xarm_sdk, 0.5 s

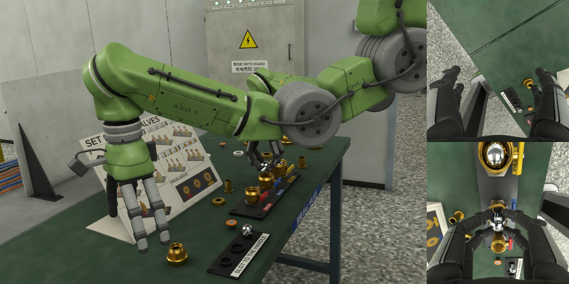R 426 -180 97, 0 0 -100, -100 0 0, 14, tips 18 -15 146, 18 15 146, -18 15 146, -18 -15 146. L 414 433 215, 0 0 -100, 86 -51 0, 126, tips 18 74 147, 18 -74 147, -18 -74 147, -18 74 147. Base. Camera -11 891 532, 48 -83 -29, -88 -48 -8
right.set_servo_cartesian([425.8, -179.6, 96.9, 179.8, -0.1, -90.2])
right.set_gripper_position(95)
right.move_thumb(18.4, -15.0, 146.2)
right.move_index(18.4, 15.1, 145.8)
right.move_middle(-18.4, 14.7, 146.0)
right.move_ring(-18.4, -15.0, 145.5)
left.set_servo_cartesian([413.8, 433.0, 214.5, 179.9, 0.0, 59.5])
left.set_gripper_position(850)
left.move_thumb(18.4, 74.0, 146.6)
left.move_index(18.4, -74.1, 146.5)
left.move_middle(-18.4, -74.1, 146.5)
left.move_ring(-18.4, 74.1, 146.5)
base.move(0.0, 0.0, 0.0)

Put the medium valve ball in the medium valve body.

right.set_servo_cartesian([426.7, -179.2, 88.7, 179.8, -0.2, -90.1])
right.set_gripper_position(1)
right.move_thumb(17.9, -9.9, 144.2)
right.move_index(18.4, 8.2, 143.5)
right.move_middle(-18.4, 7.4, 143.2)
right.move_ring(-18.4, -8.1, 142.9)
left.set_servo_cartesian([413.9, 432.7, 214.6, 179.9, 0.0, 59.5])
base.move(-0.1, 0.2, 0.0)
